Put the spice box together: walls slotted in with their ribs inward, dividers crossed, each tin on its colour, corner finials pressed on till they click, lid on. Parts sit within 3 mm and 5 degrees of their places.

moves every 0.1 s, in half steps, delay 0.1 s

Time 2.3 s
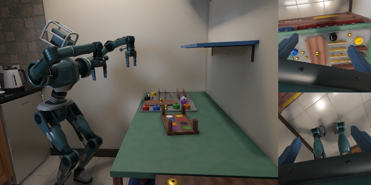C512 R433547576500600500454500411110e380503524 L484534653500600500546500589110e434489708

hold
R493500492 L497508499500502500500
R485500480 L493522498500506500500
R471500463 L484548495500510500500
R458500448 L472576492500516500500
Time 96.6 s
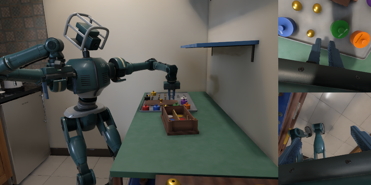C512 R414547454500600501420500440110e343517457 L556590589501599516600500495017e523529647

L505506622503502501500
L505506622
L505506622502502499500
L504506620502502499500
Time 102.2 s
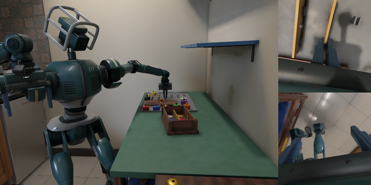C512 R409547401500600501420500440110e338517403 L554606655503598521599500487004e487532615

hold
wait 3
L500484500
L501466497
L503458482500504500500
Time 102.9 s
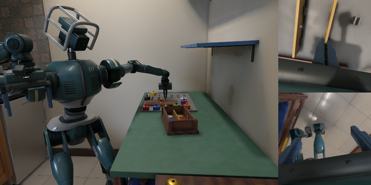C512 R409547401500600501420500440110e338517403 L555604655503598521599500487003e486530615

L504458461500510500500
L509468428500518500500
L512478400498526501500
L514484384498530501500
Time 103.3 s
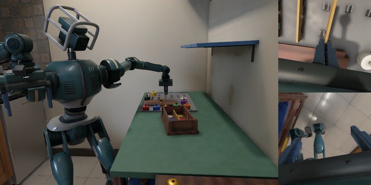C512 R409547401500600501420500440110e338517403 L556595643505598520597500477003e482523616

L512486379498532501500
L510484377500532500500
L508484378500532500500
L505484377498532501500
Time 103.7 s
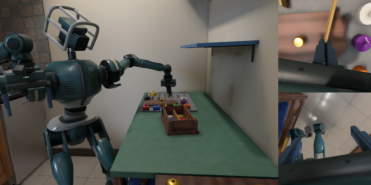C512 R409547401500600501420500440110e338517403 L559592616510598519589500454003e481519615

L505484377498532501500
L503484375498532501500e529504491
L501484376498532501500e534508489
L499484377500532500500e541508485
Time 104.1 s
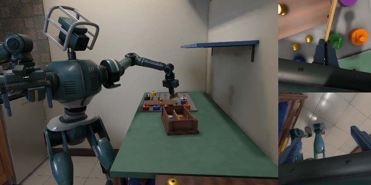C512 R409547401500600501420500440110e338517403 L559588589514598515575500433003e487519613

L495484378500532500500
L493484378498532501500
L491484377498532501500
L488486376500532500500
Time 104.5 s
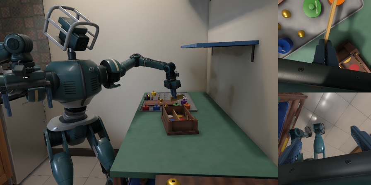C512 R409547401500600501420500440110e338517403 L558584562517598512556500417003e499521608

L486488376500532500500
L484494377498532501500
L482500378498532501500
L480502376500534500500
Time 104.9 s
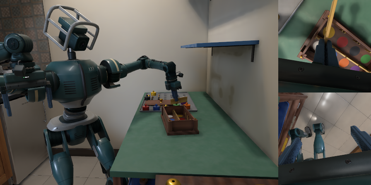C512 R409547401500600500420500440110e338517403 L555582534520598507534500406003e515527597

L478502377500532500500
L476502384500530500500
L478502396498528501500
L482500424498520501500
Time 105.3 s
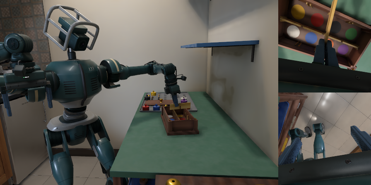C512 R409547401500600501420500440110e338517403 L550583508521598502510500400003e529537578

L489500453500512500500
L495500478500506500500e509498482
Le501494497
hold
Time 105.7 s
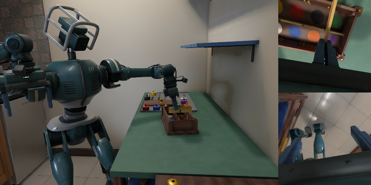C512 R409547401500600501420500440110e338517403 L548582499521598501502500400003e531539573

hold
hold
hold
L498512501500502500500
L496522501
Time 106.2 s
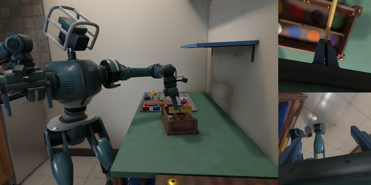C512 R409547401500600501420500440110e338517403 L548583499521598500502500400003e531539573

L496524501
L498522501
L500522500
L500524500
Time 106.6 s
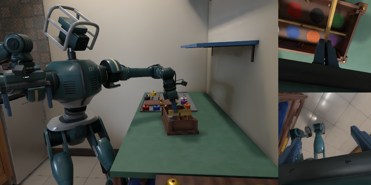C512 R409547401500600501420500440110e338517403 L548588499521598500501500400003e531539574

L500528500
L500530500
L500530500
L500528500
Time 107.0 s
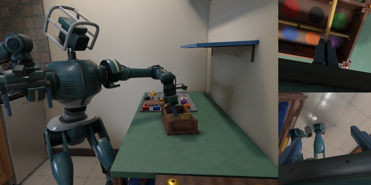C512 R409547401500600501420500440110e338517403 L548594499520598500501500400003e531541574

L500522500
L500516500
L500510500
hold
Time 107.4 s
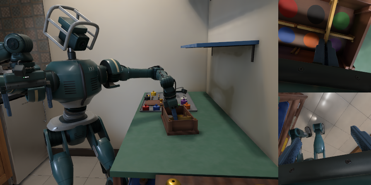C512 R409547401500600501420500440110e338517403 L548598499521598500501500400003e531541574

hold
L501508502
L499508503
hold
hold
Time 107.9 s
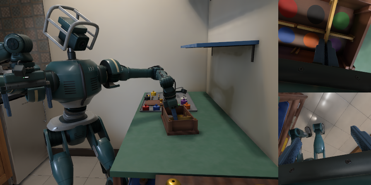C512 R409547401500600501420500440110e338517403 L548598499521598500501499400003e530541574

hold
L501508502
L500508500
L499508498
hold
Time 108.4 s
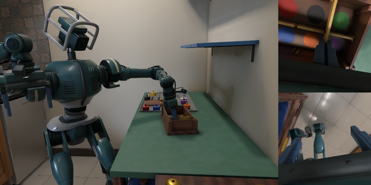C512 R409547401500600501420500440110e338517403 L548598499521598500501500400003e531541574

hold
L500508500
L501508502
L499508504
L499508504
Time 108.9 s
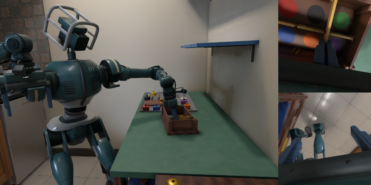C512 R409547401500600501420500440110e338517403 L548598499521598500501500400003e530541574

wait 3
L501508502
L500508500
L499508498
hold
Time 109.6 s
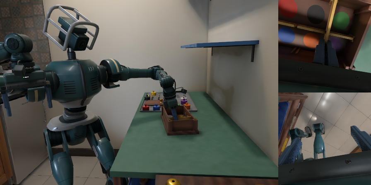C512 R409547401500600501420500440110e338517403 L548598499521598500501500400003e531541574

L501508496
hold
hold
hold
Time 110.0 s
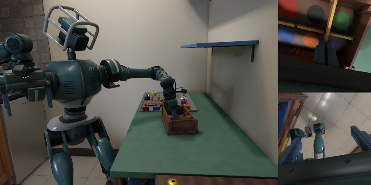C512 R409547401500600501420500440110e338517403 L548598499521598501501500400003e531541573

L499498498
L499486496
L501472497
L499464498
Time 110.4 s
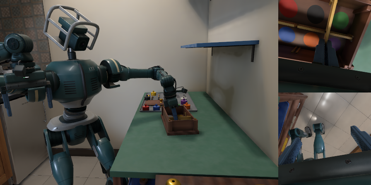C512 R409547401500600501420500440110e338517403 L548595499520598500501500400003e531541573

L499462498
L500462500
L500464500
L500466500
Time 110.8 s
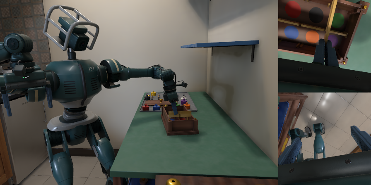C512 R409547401500600501420500440110e338517403 L548587499521598500501500400003e531540573

L500470500
L500476500
L500486500
hold
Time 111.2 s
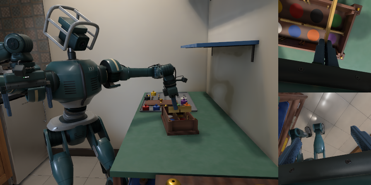C512 R409547401500600501420500440110e338517403 L548581499521598500501500400003e531539572

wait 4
L501502502
hold
hold
hold
L500512500
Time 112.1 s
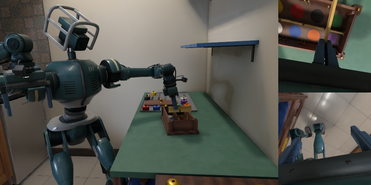C512 R409547401500600501420500440110e338517403 L548582499521598500501500400003e531539573

L501524502
L501528502
L500526500
L500526500
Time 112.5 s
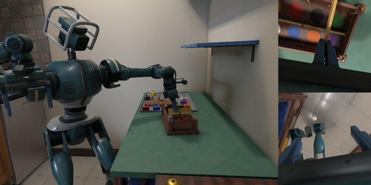C512 R409547401500600501420500440110e338517403 L548587499520598500501500400003e531540573

L500524500
L500526500
L500530500
L500532500
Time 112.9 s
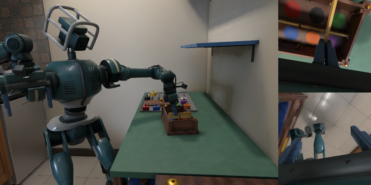C512 R409547401500600501420500440110e338517403 L548592499520598500501500400003e531541574

L500530500
L500522500
L500516500
L500508500
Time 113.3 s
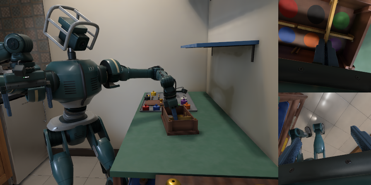C512 R409547401500600501420500440110e338517403 L548598499520598500501500400003e531542574

hold
L500500500
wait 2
L500506500
L500514500
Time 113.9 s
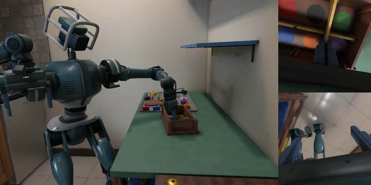C512 R409547401500600501420500440110e338517403 L548599499520598500501500400003e531542574

L500516500
L500514500
hold
hold
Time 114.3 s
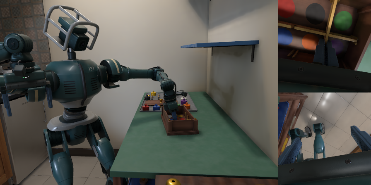C512 R409547401500600501420500440110e338517403 L548602499521598500501500400003e531543573

hold
L500502500500500500510
hold
hold
hold
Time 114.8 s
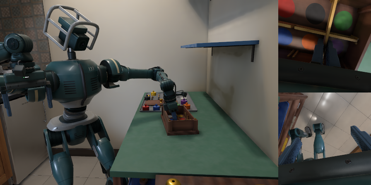C512 R409547401500600501420500440110e338517403 L548602499521598500501500400013e531543573

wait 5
L500498500
hold
hold
hold
L500484500
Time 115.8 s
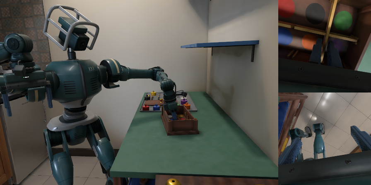C512 R409547401500600501420500440110e338517403 L548602499521598500501500400013e531543573

L501466504
L503456516501496502500
L507456536499490503500
L516468570499482503500
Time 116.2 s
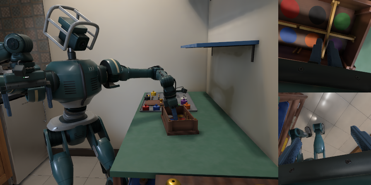C512 R409547401500600501420500440110e338517403 L548594501520598500503500400013e529539577

L520480603499476504503
L519486620499472504500
L519486626499468504500e431450580
L515488627499468504500e425460574
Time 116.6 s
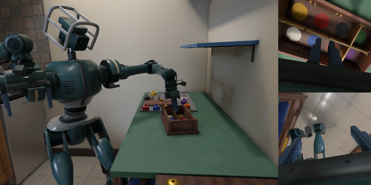C512 R409547401500600501420500440110e338517403 L552590525517598503522499403016e516528595

L511492627499470504500
L505496628499470504500
L503500629499468504500
L499504628499468504503
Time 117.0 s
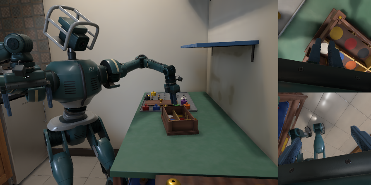C512 R409547401500600501420500440110e338517403 L554588553513599506545499411016e498519608

L496510627499470504500e431484532
L492510626499470504500e435492527
L487510626499470503500
L483510625499470503500
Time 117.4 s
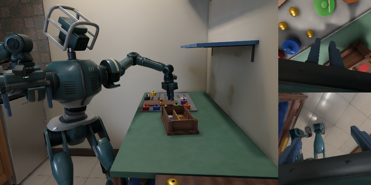C512 R409547401500600501420500440110e338517403 L552591581508599506565500424019e483516614

L480510624497470503500
L478510624497470503500
L476508623499470503500e464512511
L471508622499472503500
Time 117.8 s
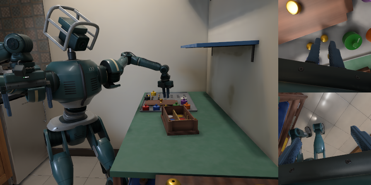C512 R409547401500600501420500440110e338517403 L548593609504600505581499441019e473517617

L467510622497472503500
L465510620497472503500
L462508619498472501500
L460508620498472501500
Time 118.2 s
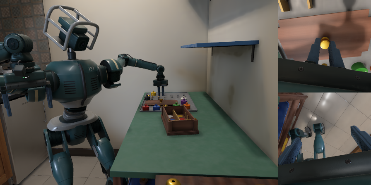C512 R409547401500600501420500440110e338517403 L540595636501600503592500460019e469521618

L458510618498472501500
L460510611498474501500
L460506601499476503500
L470504572499482503500
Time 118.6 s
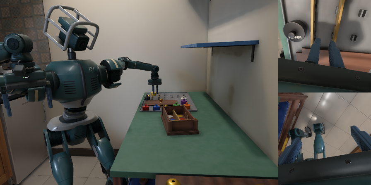C512 R409547401500600501420500440110e338517403 L531597661501600500598499480019e471528619

L482504543500490500500
L492502521
hold
hold
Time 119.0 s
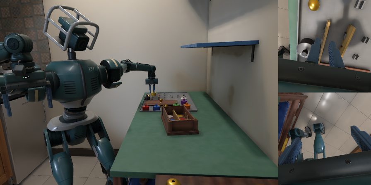C512 R409547401500600501420500440110e338517403 L527598670500600500599500487019e474530618

hold
L500498500500498500500
L502504499
L503512501
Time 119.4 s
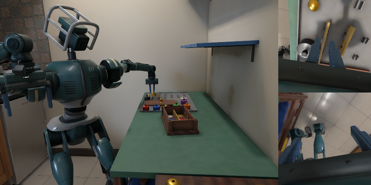C512 R409547401500600501420500440110e338517403 L527598670500600500599500487019e474530618

L503524501
L501532502
L500532500
L500526500
